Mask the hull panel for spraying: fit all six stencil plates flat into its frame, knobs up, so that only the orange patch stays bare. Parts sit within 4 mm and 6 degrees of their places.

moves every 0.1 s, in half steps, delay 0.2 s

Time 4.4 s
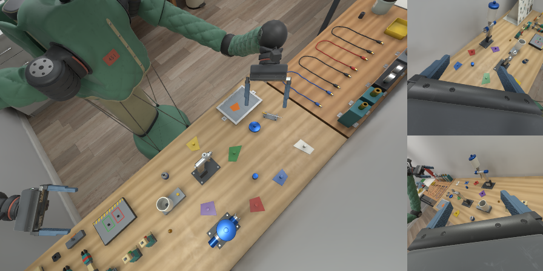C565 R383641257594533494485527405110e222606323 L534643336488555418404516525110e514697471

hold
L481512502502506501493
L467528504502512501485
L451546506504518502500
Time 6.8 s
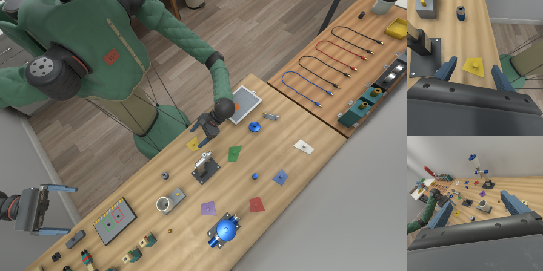C565 R383641257594533494485527405110e222606322 L463711338432567469459500591080e491723470

L497504501
hold
hold
hold
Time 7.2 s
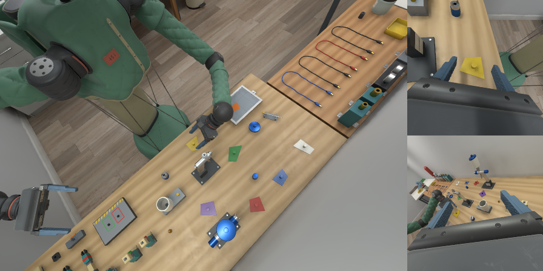C565 R383641257594533494485527405110e222606322 L462714338432568472463500593080e490723470

hold
L500496504
L500494504
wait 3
L487514499500500500464e486512493
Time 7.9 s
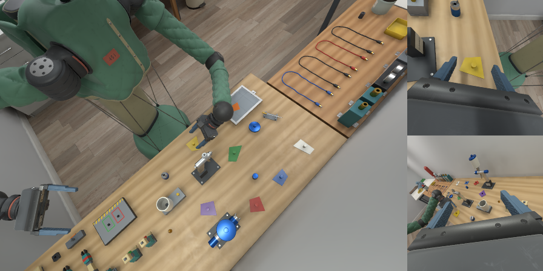C565 R383641257594533494485527405110e222606322 L462714338432568472462500593080e490723470

L478532496500500500460
L478540496500500500460
L486536498500500500462
L492526498
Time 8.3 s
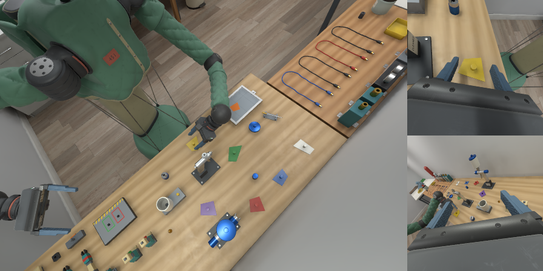C565 R383641257594533494485527405110e222606322 L459718337432568472462500593061e488725470

L496514500
L499504502
hold
hold
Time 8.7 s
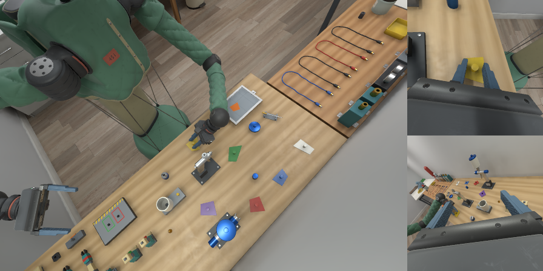C565 R383641257594533494485527405110e222606322 L457723337432568473463500593034e486727471

L499498502500500500466
hold
hold
hold
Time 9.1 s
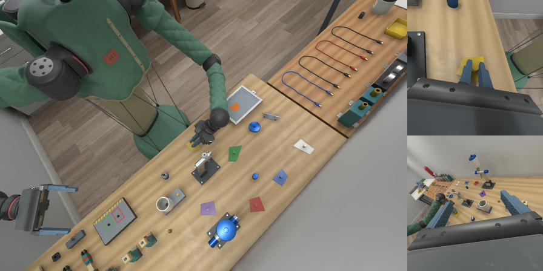C565 R383641257594533494485527405110e222606322 L457724337432568473462500593015e486727471

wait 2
L499474502500494500500
L501452503500488500500
L506438505498478499500e502498505
L513438510498470499500e498502514
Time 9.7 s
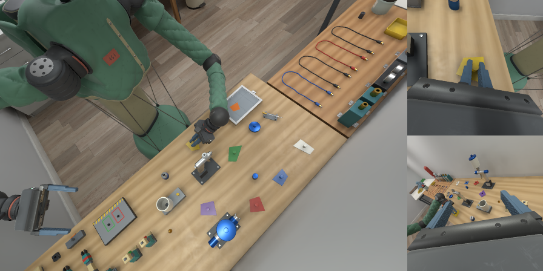C565 R383641257594533494485527405110e222606322 L457721337433568471460500592014e486727471

L526446519500464500500
L542458528500462500500
L552472535499462502500
L556480537499462502500
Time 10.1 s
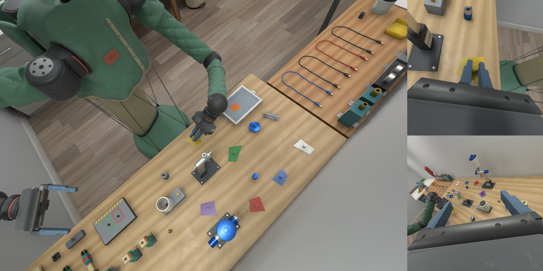C565 R383641257594533494485527405110e222606322 L462709339441568456440500580014e487727475

L557484538500462500500
L557484538500462500500e490506550
L559484539500462500500e486506549
L556486540500462500500e487504547
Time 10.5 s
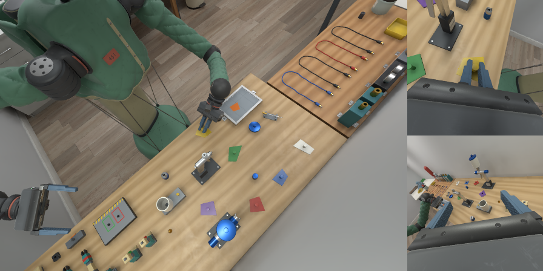C565 R383641257594533494485527405110e222606322 L474705347456568441420500560014e486727488

L556488540499462497500e487502547
L561492540501462498500
L559496539500462500500
L561500540500462500500
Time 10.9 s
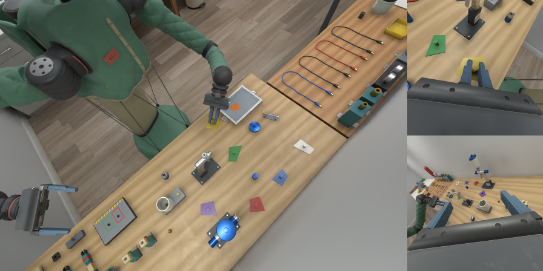C565 R383641257594533494485527405110e222606322 L487703355474568431406500535014e483728499

L558502541498462499500
L556502540498462499500
L560504541500462500500e475512526
L558502541500462500500
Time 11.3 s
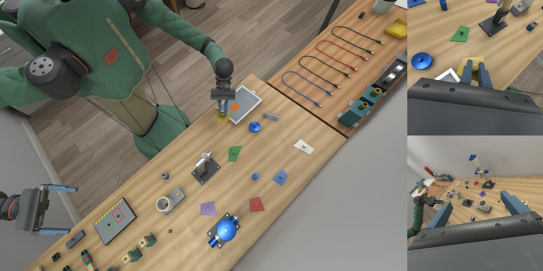C565 R383641257594533494485527405110e222606322 L498703362491568427401500512014e480729509

L554514536500462500500
L548526534501462498500
L535542525501462498500
L519552516500466500500
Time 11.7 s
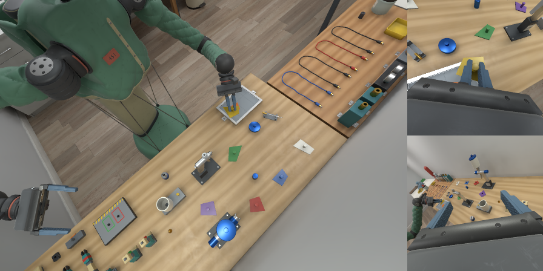C565 R383641257594533494485527405110e222606322 L512706371514568428402499480014e474731515

L506550505500476500500
L501538503500486500500
L499520502
hold
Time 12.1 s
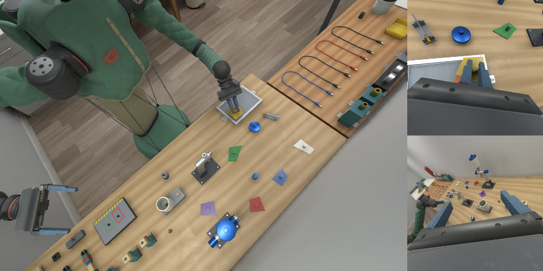C565 R383641257594533494485527405110e222606322 L516715374529568432408500461014e464737516

hold
hold
L499502502
L499506502
L499508502
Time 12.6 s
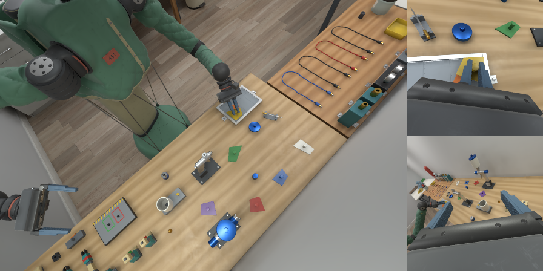C565 R383641257594533494485527405110e222606322 L516718374530568433409500458014e462738516

L499508502
L498504499
L498500495
L499500497
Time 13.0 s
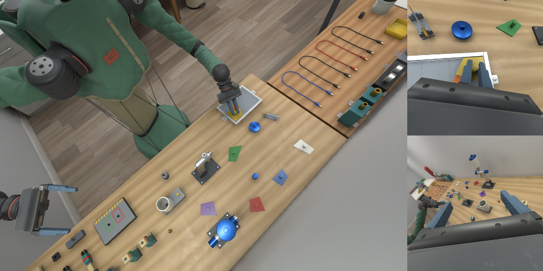C565 R383641257594533494485527405110e222606322 L516720373530568433409500458014e461738517

hold
L497500501
hold
hold
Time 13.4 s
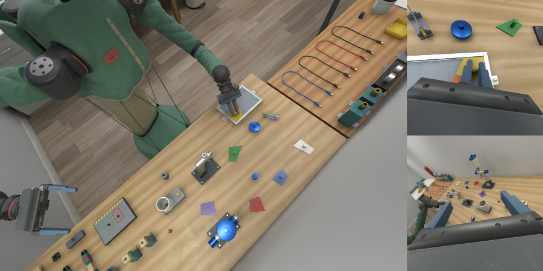C565 R383641257594533494485527405110e222606322 L516721373530568433409500458014e461738516

L497498501500500500518
hold
hold
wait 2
L501498503
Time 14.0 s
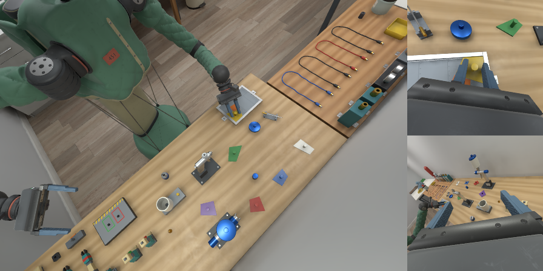C565 R383641257594533494485527405110e222606322 L516721373531568433409500458032e461738516

L501484503
L499460502500496500500
L497438492500490500500
L495426473502482501500
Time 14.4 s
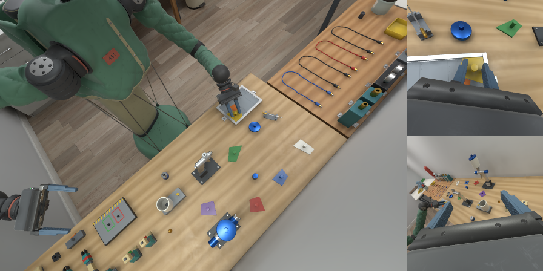C565 R383641257594533494485527405110e222606322 L516720373531568433409500458032e461738516

L492438447502476501512e516514386
L485464418502474501500e512514371
L482486410502476501523e563474412
L484494426502480501500e624422472
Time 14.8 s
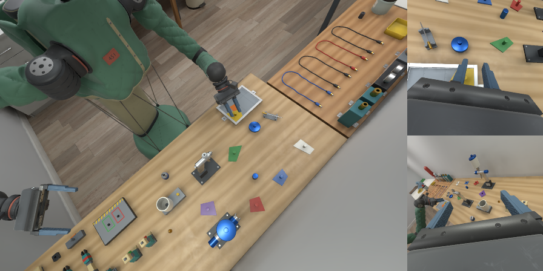C565 R383641257594533494484527405110e222606322 L515707367538569438415500448033e466740501

L490498447502484501500e643396496
L491502449501486503512e632394482
L487508443501484503500e615396461
L486512436501482503500e601398441
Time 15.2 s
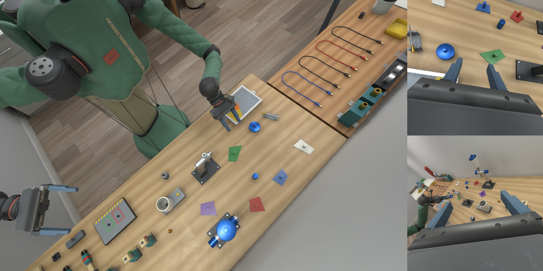C565 R383641257594533494485527405110e222605322 L511706348548570446425500434066e486727490

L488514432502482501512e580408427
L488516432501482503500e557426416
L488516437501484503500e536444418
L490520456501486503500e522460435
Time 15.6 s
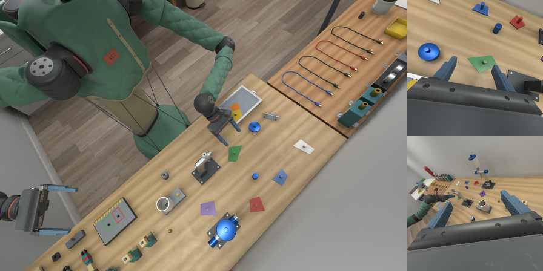C565 R383641257594533494484527405110e222606322 L509709333554571454435501424080e507707479

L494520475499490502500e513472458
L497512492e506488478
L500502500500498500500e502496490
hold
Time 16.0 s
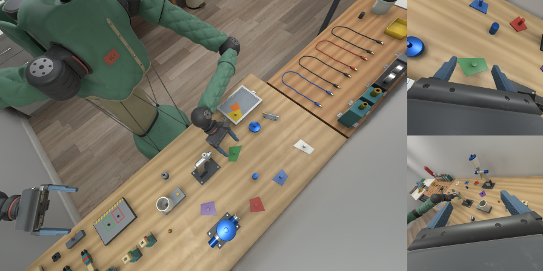C565 R383641257594533494485527405110e222605323 L508714325557571459442500418080e513697466

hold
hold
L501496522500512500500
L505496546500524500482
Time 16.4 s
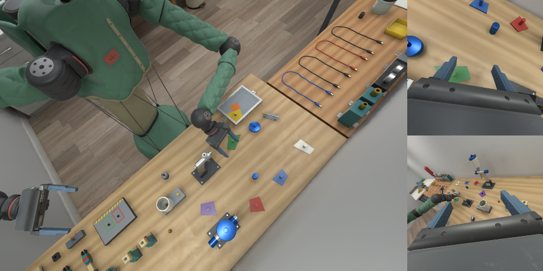C565 R383641257594533494485527405110e222606323 L507714325557572460442500418080e513697465

L509502562500532500500
L509508562500534500464
L506518543500528500500
L503526521499520502487
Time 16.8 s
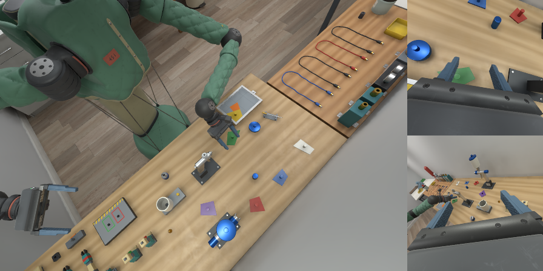C565 R383641257594533494485527405110e222606323 L509715334549572451429500430060e516694478

L503532504499512502500
L504532495
L504524495
L503514499
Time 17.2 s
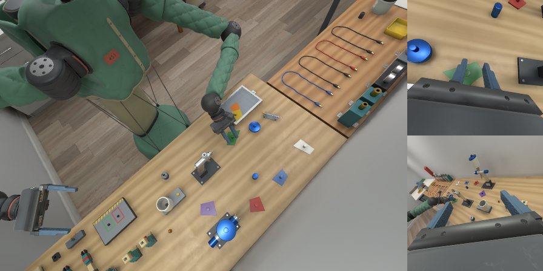C565 R383641257594533494484527405110e222606322 L510721337542572444420500440036e516693490

L499508502500500500464
L498504504
hold
hold
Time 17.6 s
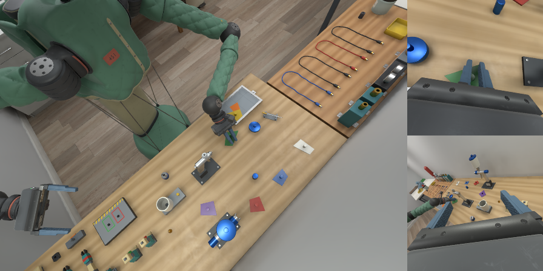C565 R383641257594533494485527405110e222606322 L510724337542572444420500440015e515695490

hold
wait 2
L499494502500500500540e503494493
L498490504500500500540e505492494
L492484512500500500540e504494502
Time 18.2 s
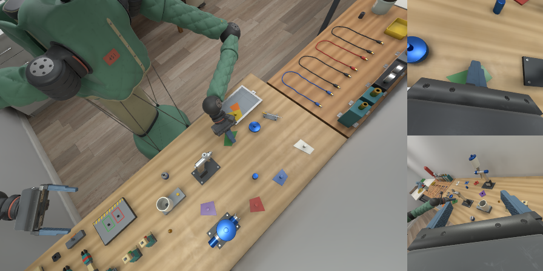C565 R383641257594533494485527405110e222606323 L510724337542572445420500440000e515695490

L485484522500500500536e500496509
L483490527e498500514
L481498526e498502514
L488500516
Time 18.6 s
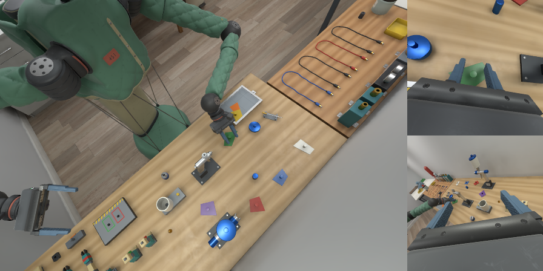C565 R383641257594533494485527405110e222606322 L508722340542572445420500439044e516693491

hold
L499498502
hold
L499498502500500500486
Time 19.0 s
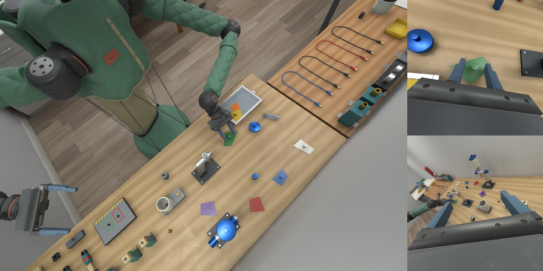C565 R383641257594533494485527405110e222606322 L506722342542572445420500440044e515693494

L501504503
L501510503500500500460
L499508502500500500470
hold
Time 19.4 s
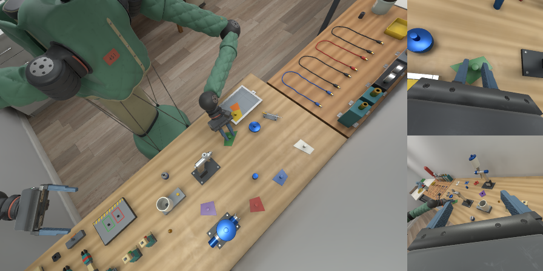C565 R383641257594533494485527405110e222606322 L507723342542572445420500440020e515694494

hold
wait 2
L499486502500504500500
L499468502500512500500
L499456502500524500500
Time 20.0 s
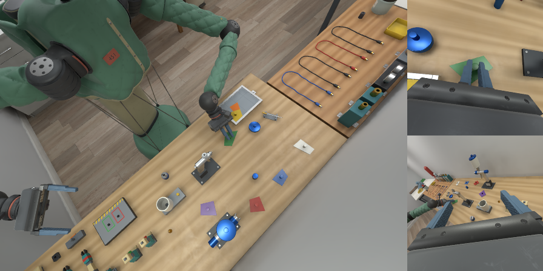C565 R383641257594533494485527405110e222606322 L506723342542572445420500440014e515694494

L498456504500534500500
L499458506500538500500
L502462510500538500500e526440530
L504466515499538502500e525436536
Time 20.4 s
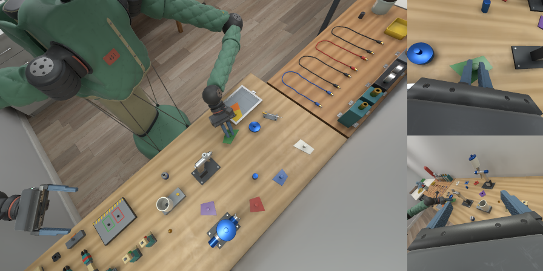C565 R383641257594533494485527405110e222606322 L506715342531572438410500456014e518687498

L507470519499538502500
L510476527500540500500
L512482532498540499500
L512486535498540499500
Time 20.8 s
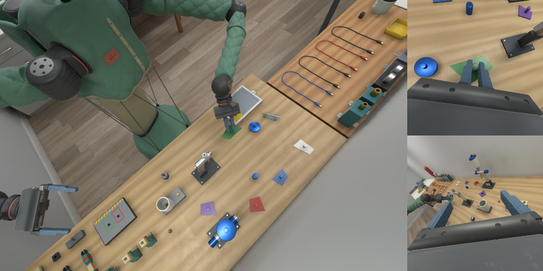C565 R383641257594533494485527405110e222606322 L507709345512572432402500483014e523675505

L512490535500540500500
L513488533500538500500
L513490533500538500500
L511490534502540501500
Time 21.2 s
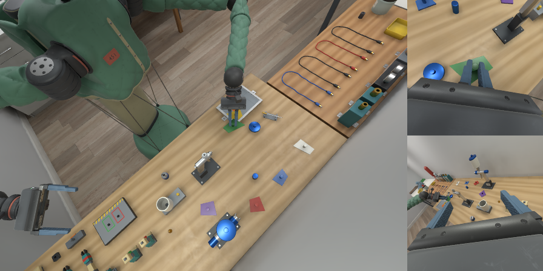C565 R383641257594533494485527405110e222606323 L510707351495572431400501508014e525664515

L514488535500540500500
L513488535500540500500
L510492536500540500500
L512492536500540500500
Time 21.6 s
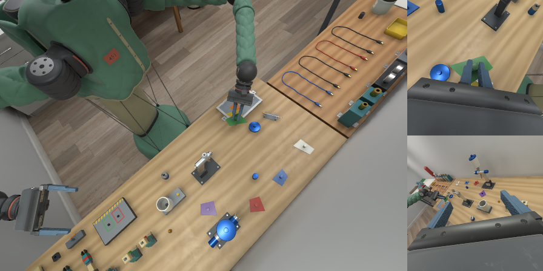C565 R383641257594533494485527405110e222606322 L514705359473572436408501539014e526658520

L512494535500538500500
L514494535500538500500
L514496535500540500500e504500486
L514496535500540500500e506498483
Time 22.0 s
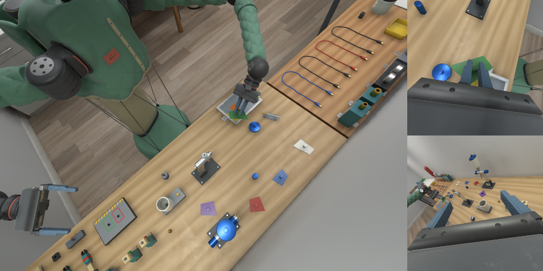C565 R383641257594533494485527405110e222606323 L516704366456572446423500564014e525658521

L512498536500538500500e507498481
L513500537500538500500
L513500537500540500500
L514498535500538500500
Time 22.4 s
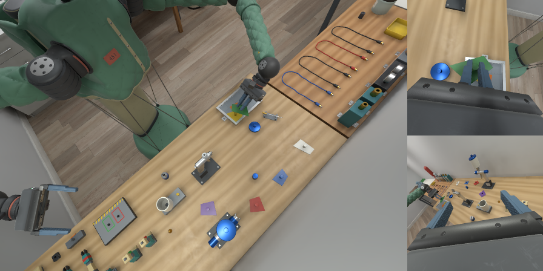C565 R383641257594533494485527405110e222606323 L519704373442572461444501583014e526658519

L514500535501538498500
L514500535501538498500
L514502535500540500500
L512510532500540500500
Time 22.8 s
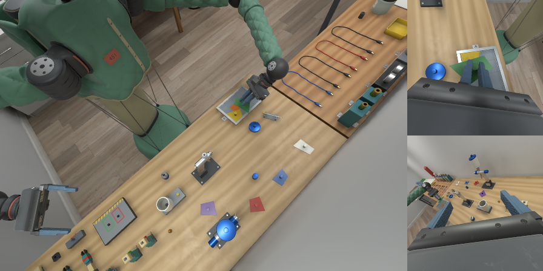C565 R383641257594533494485527405110e222606323 L523704381434572479470501595014e527658515

L510518527501538498500
L506526520501538498500e509500458
L504530515500538500500e510502451
L502532510502536501500
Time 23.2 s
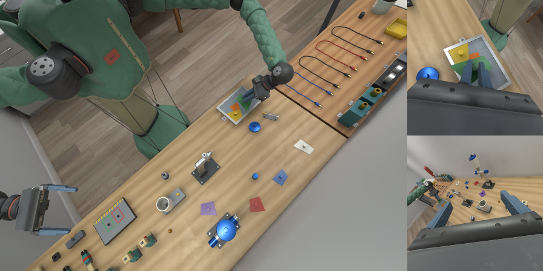C565 R383641257594533494485527405110e222606323 L525707387431572498499501600014e528658509

L500530504500534500500
L500530504501526498500
L498528504501514498500
L500516504
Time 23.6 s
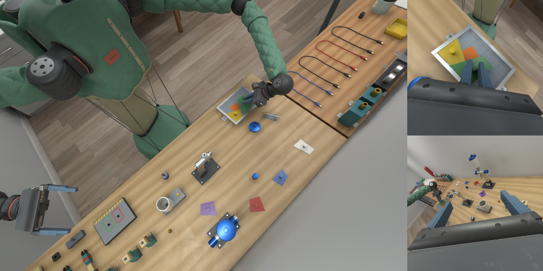C565 R383641257594533494485527405110e222606323 L526714388432572517524501597014e530659501

L499504502
L499498502498500499500
hold
hold
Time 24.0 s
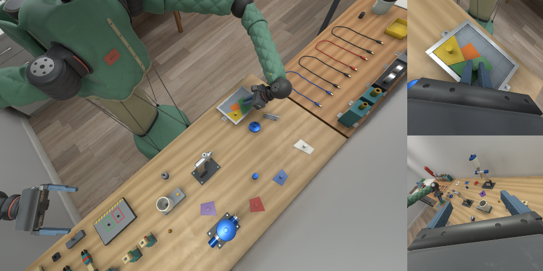C565 R383641257594533494485527405110e222606323 L526718388433572519528500596014e530660498

L499500502
L499504502
L499508502
L499508502
L498504499
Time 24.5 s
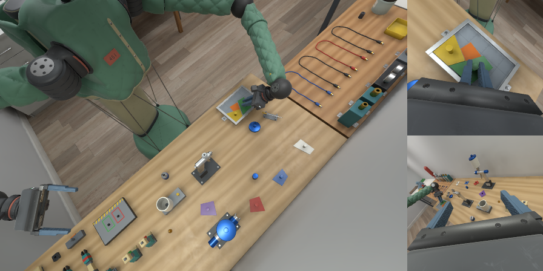C565 R383641257594533494485527405110e222606323 L526718388434572519528500596014e530661498

L498500495
hold
L498500499
hold
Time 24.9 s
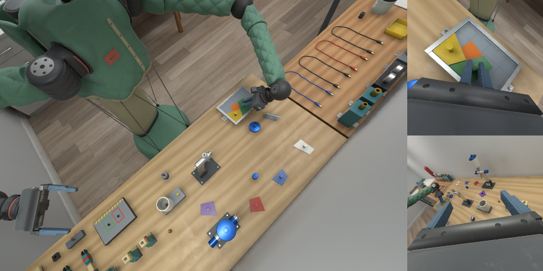C565 R383641257594533494485527405110e222606323 L526720387434572519528500596014e529662497

hold
L499498502500500500518
hold
hold
hold
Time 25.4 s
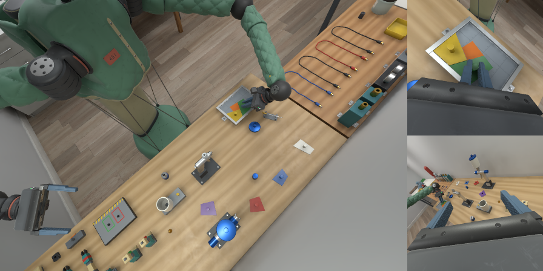C565 R383641257594533494485527405110e222606323 L526720387433572519528500596014e529662497

L499494502
L499474502500496500500
L501450498500492500500
L499432478499482502500
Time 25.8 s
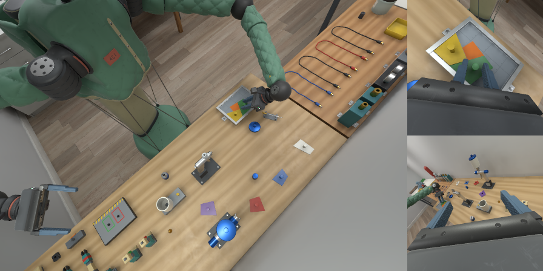C565 R383641257594533494485527405110e222606323 L525720387433572519528500596032e529662497

L499428451499470502512e508480484
L501448423501466503500e507488461
L502468402500464504518e505500443
L501484394498464504500
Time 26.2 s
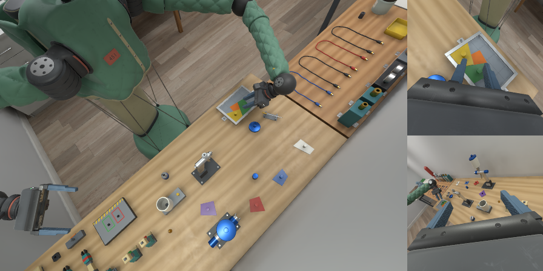C565 R383641257594533494485527405110e222606323 L526706379431572508512500599044e531658497

L501486394499464502512
L501488394499462502500
L501488394499462502512
L502488393497462501500
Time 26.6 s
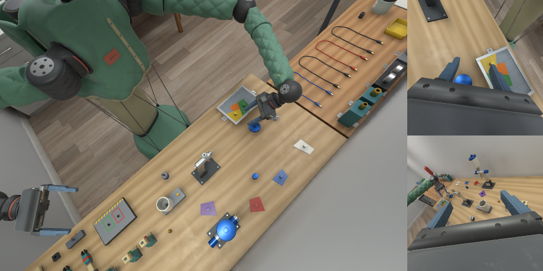C565 R383641257594533494485527405110e222606323 L526703357429570490486500599068e531658485

L502492393497464501500e496504434
L504496392497464501500e494504433
L504500393497462501500e492510432
L503506395496462503500e489514433
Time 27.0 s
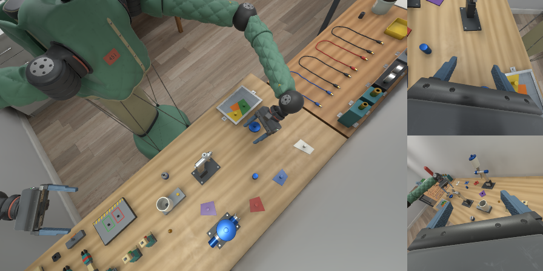C565 R383641257594533494484527405110e222606323 L527701333433569471460500592080e531660473

L503508395496462503500
L505512396497464501500
L504516393498464499500
L503518395498462499500
